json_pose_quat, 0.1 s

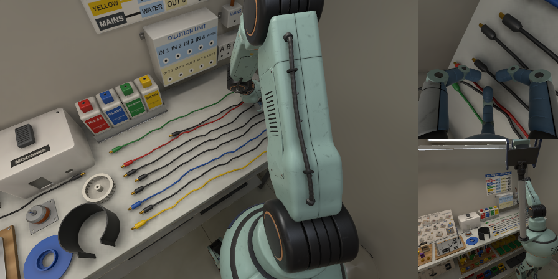R 442 -339 34, 5 -61 -79, -9 79 -61, 27, tips 0 -21 133, 18 11 133, -19 10 133. Base. Head -32 58. Camera 28 174 695, 45 -28 -85, -53 -85 0
{"arm": {"position": [0.442, -0.339, 0.034], "rotation": [0.008, -0.052, 0.945, -0.321], "gripper": 0.027, "thumb": [0.000, -0.021, 0.133], "index": [0.018, 0.011, 0.133], "middle": [-0.019, 0.010, 0.133]}, "base": [0.000, 0.000, 0.000], "head": [-0.557, 1.011]}

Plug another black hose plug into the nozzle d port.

{"arm": {"position": [0.450, -0.354, 0.034], "rotation": [-0.013, -0.158, 0.940, -0.301]}}
